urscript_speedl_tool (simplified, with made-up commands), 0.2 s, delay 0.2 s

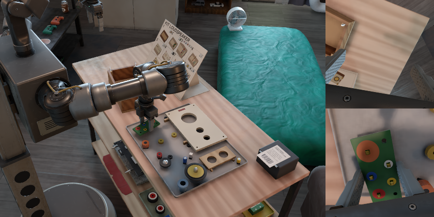R -68 1046 1140, 0 100 0, 66 0 -75, 54. L -346 789 1635, 0 100 0, -58 0 81, 110. Base. Camera 1892, 0 64 77, 100 -1 0

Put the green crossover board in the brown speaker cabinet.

right: speedl(in_tool([0.034, -0.072, -0.076, 0.00, 0.00, 0.09]), a=5)
right: rq_move(152)
left: speedl(in_tool([0.000, 0.000, 0.000, 0.00, 0.00, 0.00]), a=5)
left: rq_move(0)
set_base([0.000, 0.000, 0.00])
